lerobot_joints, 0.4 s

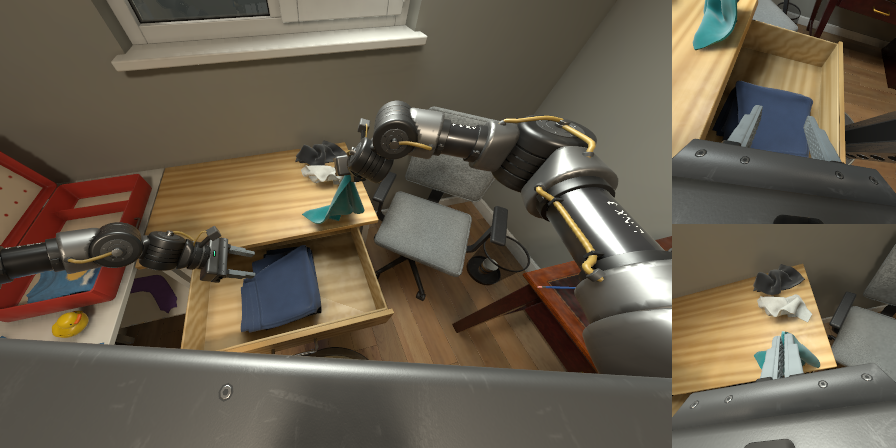R joints 85 12 -89 95 -65 -48 144, 653 -5 443, 72 21 -66, 28 -96 0, 4. L joints 57 72 -94 118 -24 3 49, 395 270 283, 20 -69 -70, -96 -28 0, 59. Torso joints 821. Base. Head 3 54. Camera 123 4 882, 58 3 -81, 5 -100 0
{"right_j1.pos": 85.0, "right_j2.pos": 12.2, "right_j3.pos": -88.6, "right_j4.pos": 95.2, "right_j5.pos": -64.7, "right_j6.pos": -48.2, "right_j7.pos": 144.2, "right_grip.pos": 4, "left_j1.pos": 56.6, "left_j2.pos": 71.8, "left_j3.pos": -94.5, "left_j4.pos": 118.3, "left_j5.pos": -24.4, "left_j6.pos": 3.1, "left_j7.pos": 49.1, "left_grip.pos": 54, "t1.pos": 821.3, "forward.pos": 0.0, "left.pos": 0.0, "turn_left.pos": 0.0, "pan.pos": 3.0, "tilt.pos": 54.3}

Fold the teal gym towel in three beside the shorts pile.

{"right_j1.pos": 84.5, "right_j2.pos": 12.3, "right_j3.pos": -88.6, "right_j4.pos": 95.3, "right_j5.pos": -64.3, "right_j6.pos": -48.7, "right_j7.pos": 143.7, "right_grip.pos": 5, "left_j1.pos": 57.5, "left_j2.pos": 71.5, "left_j3.pos": -96.5, "left_j4.pos": 117.8, "left_j5.pos": -23.2, "left_j6.pos": 3.2, "left_j7.pos": 48.7, "left_grip.pos": 54, "t1.pos": 840.8, "forward.pos": 0.0, "left.pos": 0.0, "turn_left.pos": 0.0, "pan.pos": 2.8, "tilt.pos": 54.4}
